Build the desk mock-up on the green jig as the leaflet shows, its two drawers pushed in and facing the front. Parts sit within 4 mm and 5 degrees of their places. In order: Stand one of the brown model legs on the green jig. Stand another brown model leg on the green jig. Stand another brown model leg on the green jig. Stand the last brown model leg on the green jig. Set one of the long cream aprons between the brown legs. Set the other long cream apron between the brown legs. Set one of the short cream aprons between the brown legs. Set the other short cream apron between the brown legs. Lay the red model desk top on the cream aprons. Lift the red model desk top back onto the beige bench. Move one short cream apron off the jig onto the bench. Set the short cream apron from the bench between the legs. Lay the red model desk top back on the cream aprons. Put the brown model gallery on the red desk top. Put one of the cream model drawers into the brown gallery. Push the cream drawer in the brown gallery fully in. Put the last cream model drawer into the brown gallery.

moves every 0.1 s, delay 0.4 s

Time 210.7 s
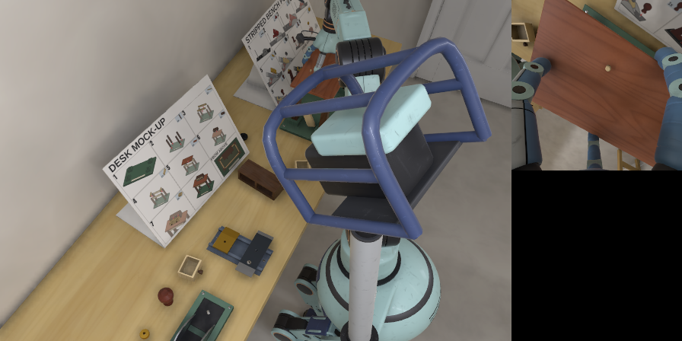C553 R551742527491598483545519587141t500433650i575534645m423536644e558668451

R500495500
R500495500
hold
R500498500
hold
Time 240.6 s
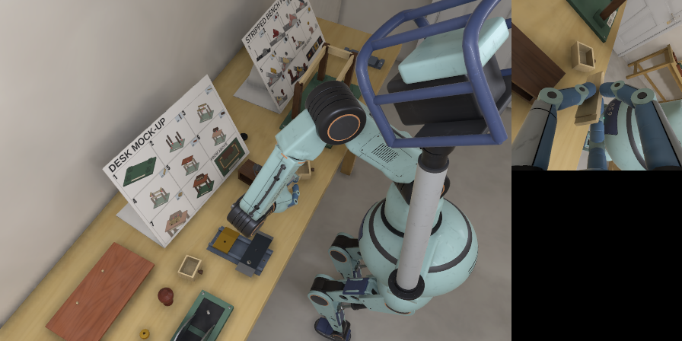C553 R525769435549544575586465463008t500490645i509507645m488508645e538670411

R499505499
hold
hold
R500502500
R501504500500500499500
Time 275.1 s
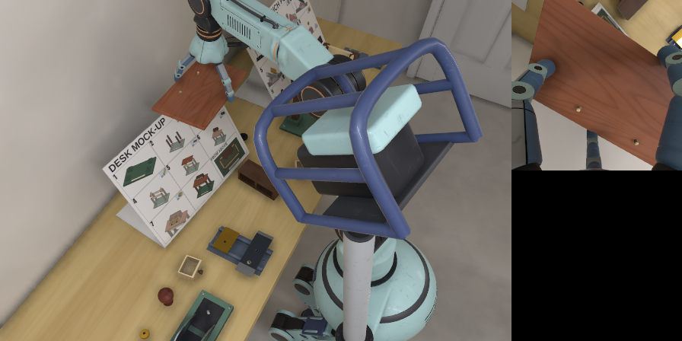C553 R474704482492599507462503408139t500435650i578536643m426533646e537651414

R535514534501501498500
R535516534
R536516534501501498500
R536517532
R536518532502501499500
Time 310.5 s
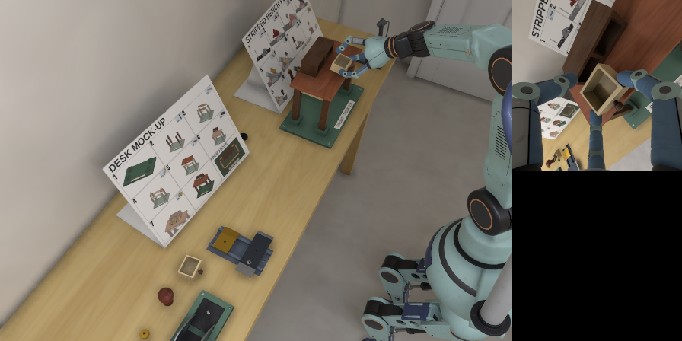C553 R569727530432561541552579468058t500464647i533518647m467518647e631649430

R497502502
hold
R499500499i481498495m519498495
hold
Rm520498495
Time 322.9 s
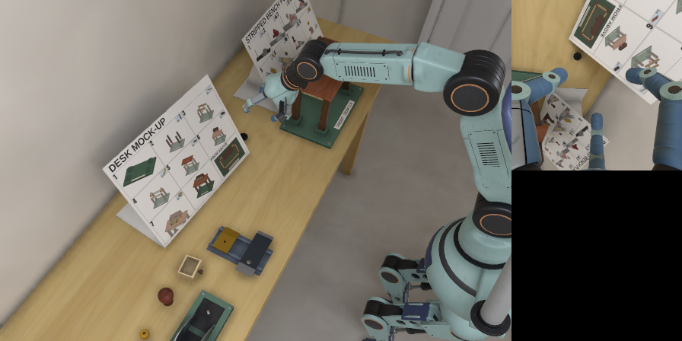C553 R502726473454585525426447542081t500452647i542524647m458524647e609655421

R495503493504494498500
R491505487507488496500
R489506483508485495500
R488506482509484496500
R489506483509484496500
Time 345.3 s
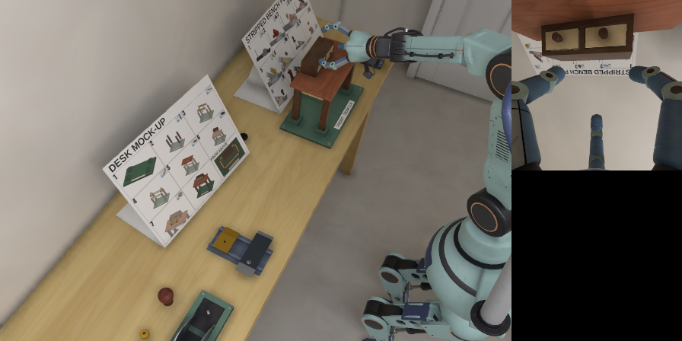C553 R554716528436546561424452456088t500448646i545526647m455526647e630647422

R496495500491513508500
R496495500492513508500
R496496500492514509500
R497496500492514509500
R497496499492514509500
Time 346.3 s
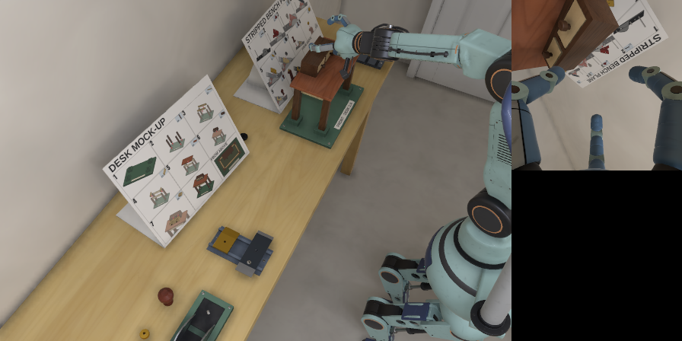C553 R551712529455551573438423516088t500448646i545526647m455526647e628647419

hold
R499499499497505504500
R499499497494511508500
R499498496494514510500
R500498495494514510500
R501498495493514510500
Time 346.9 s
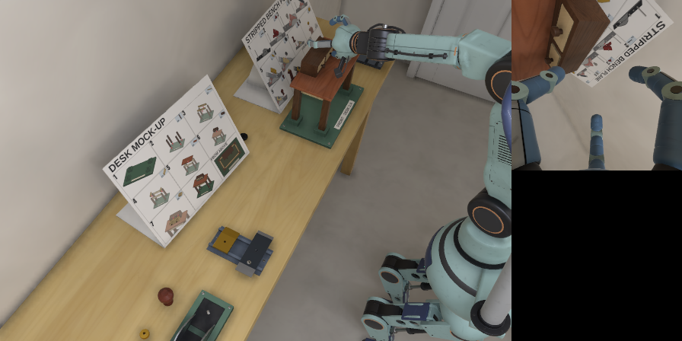C553 R551711528458552574445420524088t500448646i545526647m455526647e628647419

R500499494493514510500
R501499494493513511500
R501498494494513511500
R502498493493513511500
R502498493493512511500
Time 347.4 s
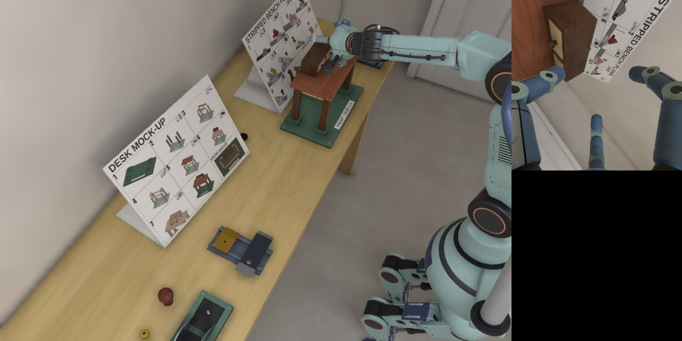C553 R551711526467554577469417546088t500448646i545526647m455526647e628647418

R503498494493512511500
R503498494492512511500
R503497494492512511500
R503497494492512511500
R503498495492512512500
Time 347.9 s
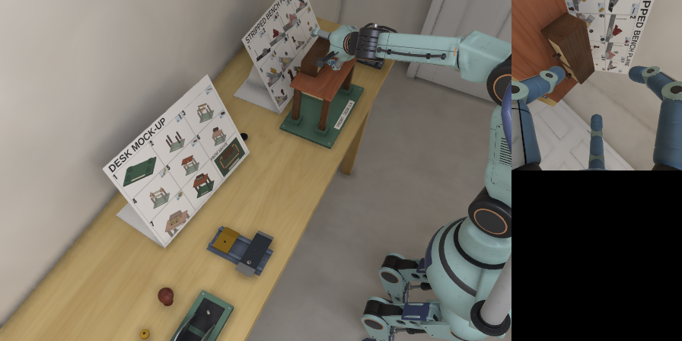C553 R552710522474558577500420560088t500448646i545526647m455526647e628646416

R504497495492512512500
R504497495493511512500
R504497495493511512500
R504498495492511512500
R503497495492511512500
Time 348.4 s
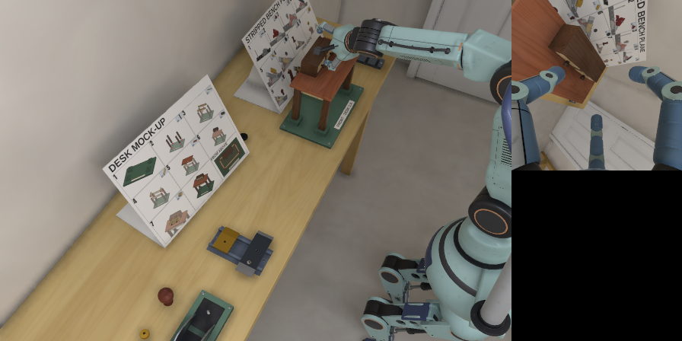C553 R555708519478566572534436569088t500448646i545526647m455526647e629646415

R503497496492511512500
R504497496492512512500
R504497496493512512500
R504497496493511512500
R504498497493511512500
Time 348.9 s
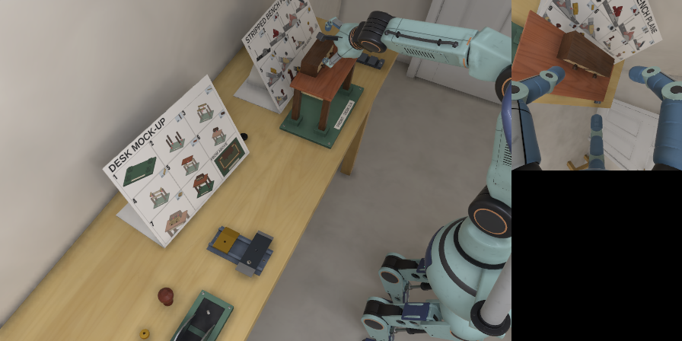C553 R556707516477570567558454567088t500448646i545526647m455526647e631645414

R503497497493512512500
R503497497493512512500
R503497498493512512500
R503497498493512512500
R503496498493512512500
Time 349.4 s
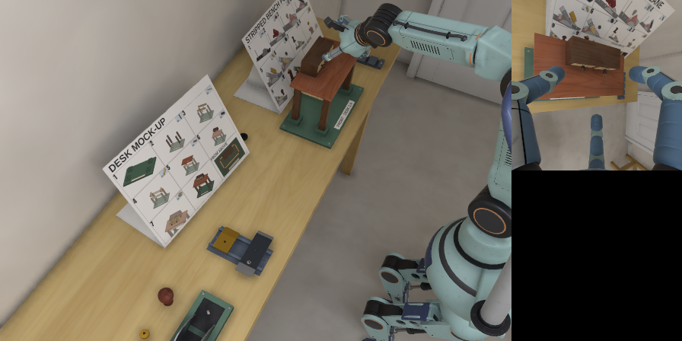C553 R558706514475574563580480556088t500448646i545526647m455526647e633645412

R503497498493512511500
R503497498492512511500
R503497498492512511500
R503497498493512512500
R503497498493512512500
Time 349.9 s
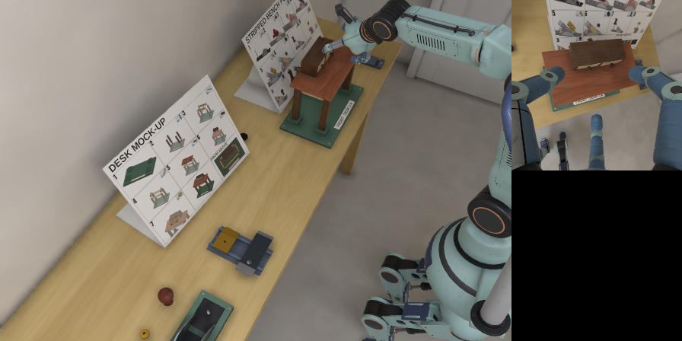C553 R560704513472576558593506537088t500448646i545526647m455526647e634644411

R502497498493512511500
R502497499493512511500
R502497499493513512500
R502497499493512511500
R501497499492512511500
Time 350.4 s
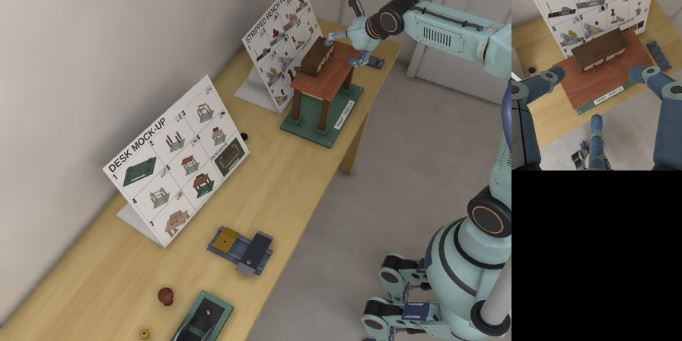C553 R561702511467578554594532510088t500448646i545526647m455526647e636644410

R500496499492512512500
R500496499493512512500
R501497498493512511500
R500497498493511510500
R500497499495508507500
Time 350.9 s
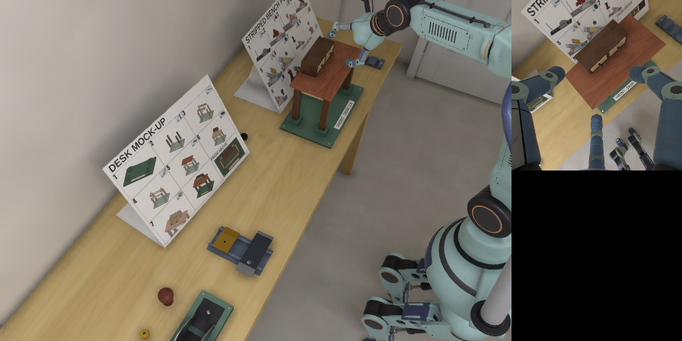C553 R562700511462578551584552483088t500448646i545526647m455526647e636644409

R500498500497505505500
hold
hold
hold
hold
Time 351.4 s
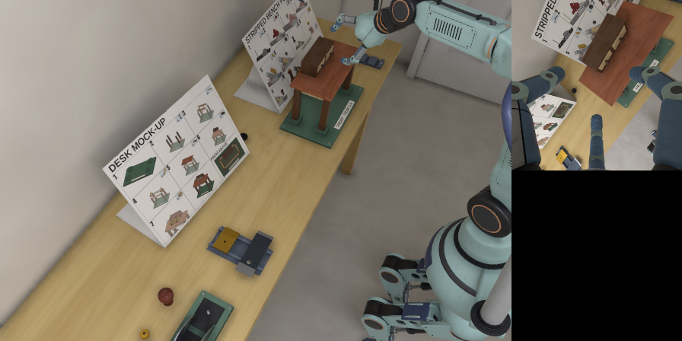C553 R562699510459577549571561464088t500448646i545526647m455526647e637643408

hold
hold
hold
hold
hold
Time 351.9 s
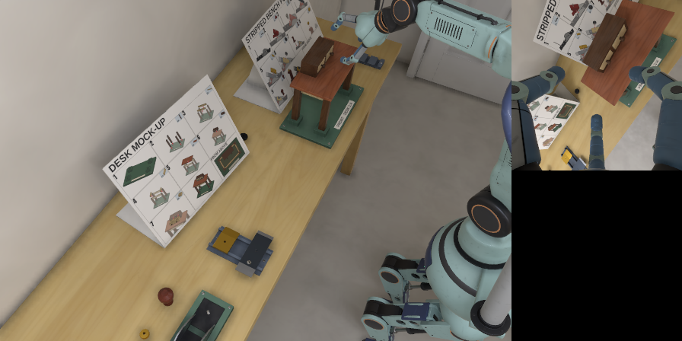C553 R562699510458577549569562463088t500448646i545526647m455526647e637643408

hold
hold
hold
hold
hold
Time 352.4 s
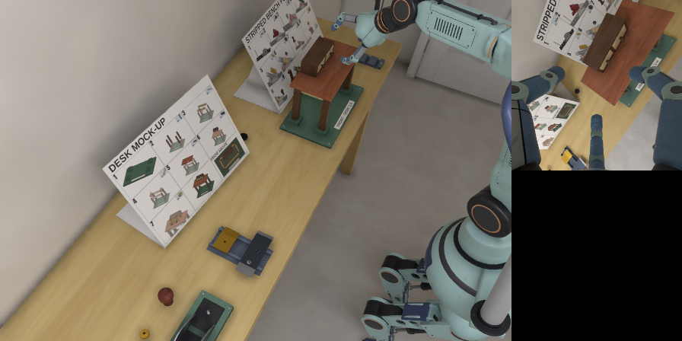C553 R562699510458577549569562463088t500448646i545526647m455526647e637643408

done
